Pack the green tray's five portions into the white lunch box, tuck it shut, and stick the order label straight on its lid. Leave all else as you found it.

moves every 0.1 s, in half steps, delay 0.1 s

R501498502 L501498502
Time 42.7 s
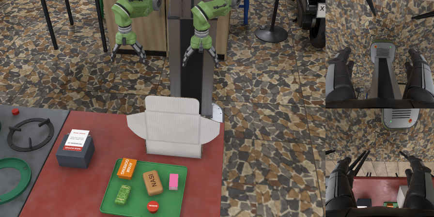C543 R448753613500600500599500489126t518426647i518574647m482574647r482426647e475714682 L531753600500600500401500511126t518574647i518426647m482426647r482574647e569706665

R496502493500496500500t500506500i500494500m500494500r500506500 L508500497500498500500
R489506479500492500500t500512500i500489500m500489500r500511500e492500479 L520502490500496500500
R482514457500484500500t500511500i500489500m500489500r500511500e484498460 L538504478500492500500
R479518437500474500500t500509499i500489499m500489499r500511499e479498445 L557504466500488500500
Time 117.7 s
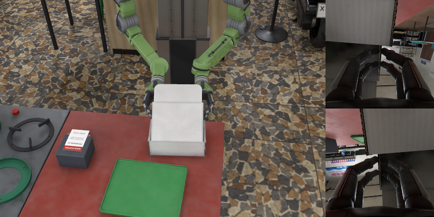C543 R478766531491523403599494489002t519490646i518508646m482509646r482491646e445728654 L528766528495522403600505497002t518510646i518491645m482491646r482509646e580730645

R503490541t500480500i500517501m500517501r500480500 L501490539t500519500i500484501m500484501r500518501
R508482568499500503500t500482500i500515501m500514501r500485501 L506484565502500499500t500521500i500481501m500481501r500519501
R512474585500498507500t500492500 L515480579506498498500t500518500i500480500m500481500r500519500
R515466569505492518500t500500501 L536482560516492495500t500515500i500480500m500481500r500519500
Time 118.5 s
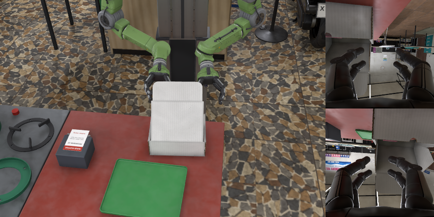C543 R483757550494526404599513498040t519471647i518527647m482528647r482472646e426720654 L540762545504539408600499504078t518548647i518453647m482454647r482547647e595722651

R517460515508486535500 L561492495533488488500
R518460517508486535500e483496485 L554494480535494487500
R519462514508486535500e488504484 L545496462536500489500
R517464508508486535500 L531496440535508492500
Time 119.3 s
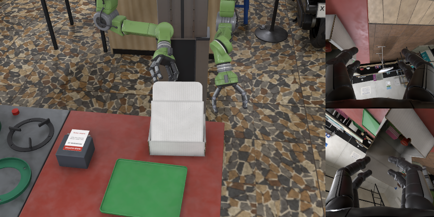C543 R490741555498536407577560522040t519472647i518528647m482528647r482472646e423719648 L557762529512576436598482496100t518558647i518442647m482442647r482558647e563730643

R520468480507486536500e540516496 L495500403531524497500
R523468476507486536500 L494498404531524499500
R522468474508486535500 L489498405531524499500
R522468474508486535500 L479502404530524502500
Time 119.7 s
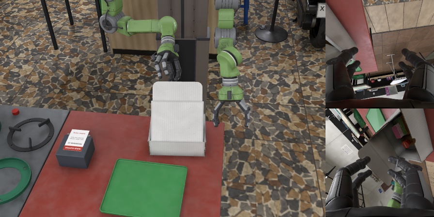C543 R495734551499541409556576533040t519472647i518528647m482528647r482472646e431722647 L555762508503589454596484475100t518558647i518442647m482442647r482558647e559729611

R522468474508486535500 L467504404529522505500
R522468474508484535500 L452510410529520508500
R521466477508484535500 L439514416526516512500
R519468478507486533500 L430514428523512514500
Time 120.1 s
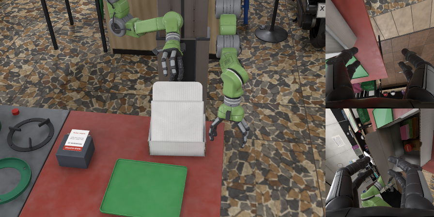C543 R500728545497546411531585543040t519472647i518528647m482528647r482472646e442724642 L548764488494597475590495457100t518558647i518442647m482442647r482558647e557719579

R519470481508488531500 L429514441519510514500
R515476486505490523500 L444512460512506511500
R509484492502494515500 L461508475507504507500e486460452
R504492500501496509500e513500491 L480504491
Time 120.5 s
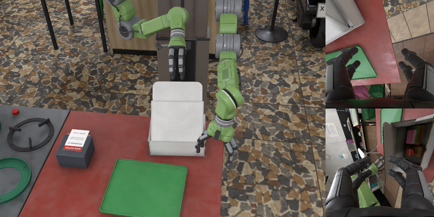C543 R503722540495550413507587549040t519472647i518528647m482528647r482472646e451725636 L535767475484598491586510451100t518558647i518442647m482442647r482558647e553703558

R502496503e505496497 L493502500
Re502494499
hold
hold
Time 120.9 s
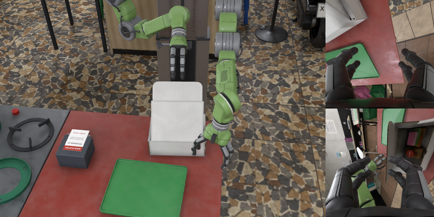C543 R504721540494550414503587550040t519472647i518528647m482528647r482472646e453725635 L532768474482598493586512450100t518558647i518442647m482442647r482558647e552700555

hold
L499498503
L500498504
hold
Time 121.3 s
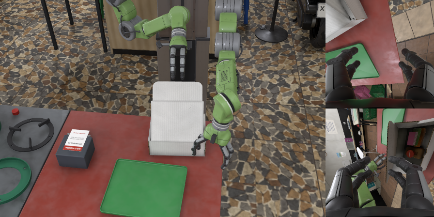C543 R504721540494550414503587550040t519472647i518528647m482528647r482472646e453725635 L532768474482598492586512450100t518558647i518442647m482442647r482558647e552701555

hold
hold
hold
R500512500t500506500i500494500m500495500r500504500 L485510507
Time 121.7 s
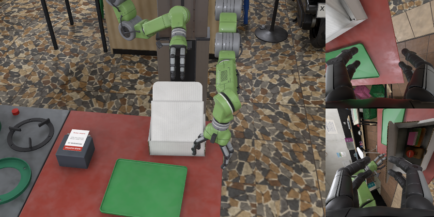C543 R504721540494550413503587550040t519472647i518528647m482528647r482472646e453725635 L532768474482598492586511450100t518558647i518442647m482442647r482558647e552701555

R499526498 L468524513
R498538489t500506500m500495500r500504500 L449540521
R498544478t500506500i500494500m500495500r500504500 L438548525501500502500
R497536476t500506500i500494500m500495500r500504500 L447542529
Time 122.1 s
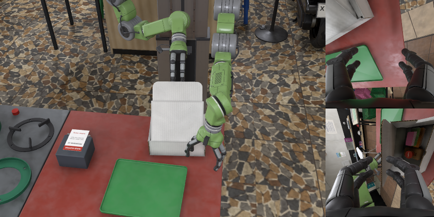C543 R504727538494550414503587550028t519478647i518522647m482523647r482476646e452725636 L524775477482598493586512450100t518558647i518442647m482442647r482558647e549702557

R496526483501500497500t500506500m500495500r500504500 L464528530
R500512493t500506500i500494500m500495500r500504501 L482516531
R503502501500500500500t500506500i500494500m500495500r500504501 L493506530
R502498503t500506500i500494500m500495500r500505500 L499500520
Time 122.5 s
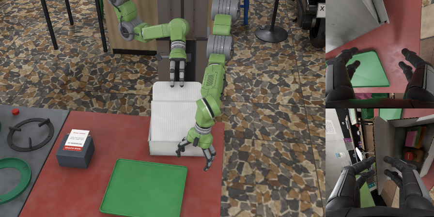C543 R503732534495550414504586550014t519485647i518516647m482517647r482480647e452726637 L517780482482598493586512450100t518558647i518442647m482442647r482558647e546707561

Rt500506500i500494500m500495500r500506500
Rt500506500i500494500m500495500r500506500
Rt500506500i500494500m500495500r500506500
Rt500500499i500499500m500495500r500506500 L499498503
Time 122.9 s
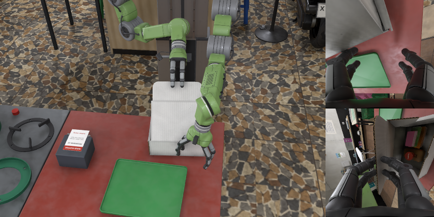C543 R503732534494550414504586550002t519492647i518509647m482512647r482486647e453726636 L517781484482598493586512450100t518558647i518442647m482442647r482558647e546709563

Rm500495500r500506500
R499502503m500494500r500506500
R500506507496500500500t500503499i500496499m500498499r500502499
R501512513489500502500t500515494i500481491m500483491r500518491
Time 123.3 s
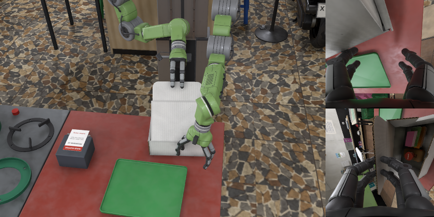C543 R503732534494549413504587549003t519490647i518509647m482508647r482491648e452726637 L517781484482598493586512450100t518558647i518442647m482442647r482558647e546709563

R501524521482500502500t500525487i500467479m500469480r500532479
R501534523475500502500t500531480i500459469m500461470r500541469
R501546523469500501500i500461470m500462472
R501554516468500502500i500462471m500463473
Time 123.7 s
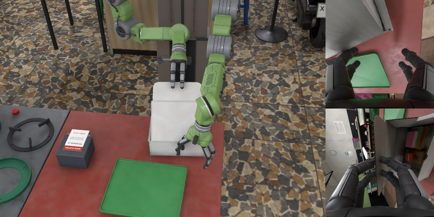C543 R503737538493537407503593537000t519493646i518505645m482505645r482493646e447727639 L517780484482598493586512450099t518558647i518443647m482442647r482558647e546709563

R500562504471500502500i500463472m500464474r500539471
R502564492474500500500i500462471m500463472
R501558487481500500500 Li500491498
R501544487487500501500 Li500489497
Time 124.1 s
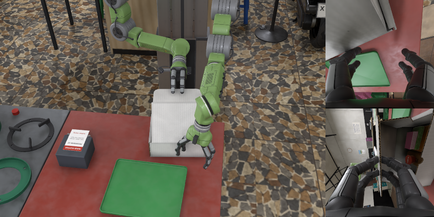C543 R503747540493516402502599516000t519494645i518506646m482506646r482494644e442729640 L517780483482598492587512451093t518558647i518449648m482442647r482558647e546708562

R502526492t500527483i500459468m500461470r500537474 Li500488497
Li500488497
Rt500525484m500459468 Li500487497
R501506494 Li500487497
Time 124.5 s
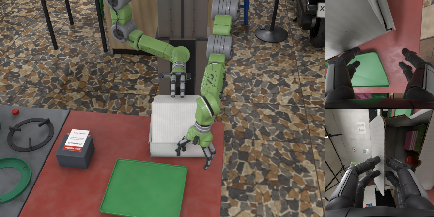C543 R504751539494510401501599510000t519495645i518507647m482508647r482494644e443730640 L517780483482598492586512451095t518558647i518447647m482442647r482558647e546708562

Rt500520489i500466477m500467478r500529482 Li500486497
R502506499507500500500t500507497i500487494m500488494r500511495 Li500485496
R502508503512500500500t500499500i500501500m500501500r500500501 Li500484496
R501512502513502499500t500499500i500501500m500501500r500499500 Li500484496
R502516499514502500500t500498500i500501499m500501499r500498500 Li500486496
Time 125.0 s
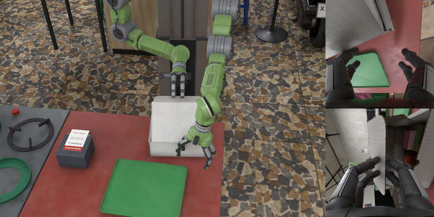C543 R504752540494514401502599514000t519494645i518510648m482510648r482493645e442730640 L518780483482598493586512451100t518558647i518442647m482442647r482558647e546709563

R501522497519500500500t500497500i500501499m500500499r500497500
R500526496523500499500t500493501i500505499m500505499r500494501 Li500491497
R498530494528500499500t500485501i500511498m500510498r500487501
R499534491529500498500t500477502i500517497m500516498r500479502 L499500506i500493498
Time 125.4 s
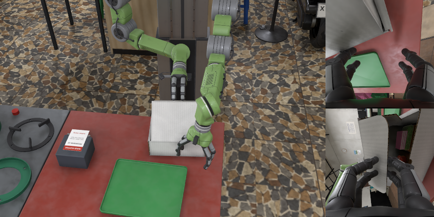C543 R504756539493527404502596527011t519489645i518516648m482516648r482486645e443729640 L517780484482598492586512451103t518558647i518439646m482442647r482558647e546709563

R498530489529500498500t500476501i500517496m500516497r500479501
R500522488528500499500t500488501i500510499m500510499r500482501 Li500494499
R500514488525500498500t499500500i500501500m500502500r500488500 Li500496499
R500506488521502499500t500502500i500499501m500499501r500496500 L499498506500500500500i500497499
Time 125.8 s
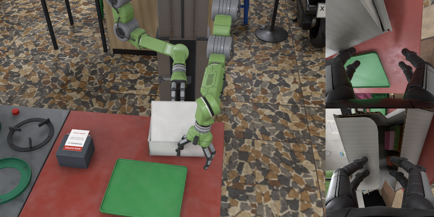C543 R504762537494545411503589545051t519465646i518532645m482531645r482465646e446729640 L517780484482598493586512451105t518558647i518437646m482442647r482558647e546709563

R500502493516500499500t500505500i500497501m500497501r500503501 Li500498499
R500500500t500503500i500498501r500509501 L499500506i500498499
R501496516506500498500t500509498i500488498m500488497r500513499 Li500499500
R503488534504502500500t500521494i500471490m500470490r500529492
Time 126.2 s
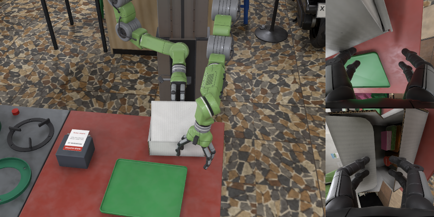C543 R504763537495552415504585552042t518471646i518529646m482529646r482467646e448729640 L517780484482598493586512451103t518558647i518439646m482442647r482558647e546709563

R502478556504502500500t500529488i500460481m500460481r500539484 Li500499500
R504466569507500500500t500493502i500509502m500509503r500497502 Li500501500
R504438554509500499500t500481506i500523508r500483507
R503414527510500501500t500482506i500525509
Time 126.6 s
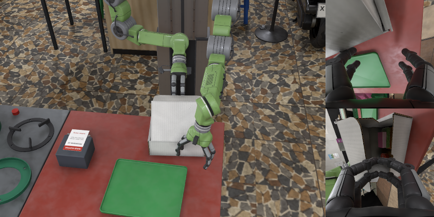C543 R504757548495556417504583556008t518484643i518509641m482509641r482487642e443727641 L517780484482598493586513451103t518558647i518439646m482442647r482558647e546709563

R500402496510500501500 Li500501500
R499406469510500501500
R499430446509502499500r500499500
R496454431507502500500m500501500 Li500501501
